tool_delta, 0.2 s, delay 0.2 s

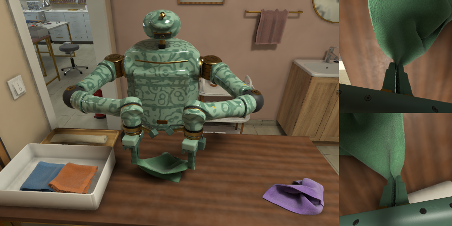R -133 587 644, 0 100 -7, -17 -7 -98, 4. L 81 586 617, -1 100 -7, 37 7 93, 4. Base. Camera 686, 0 51 86, 100 0 0

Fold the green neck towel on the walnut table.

R504526444495500495498 L489481444505498486499 B500500500
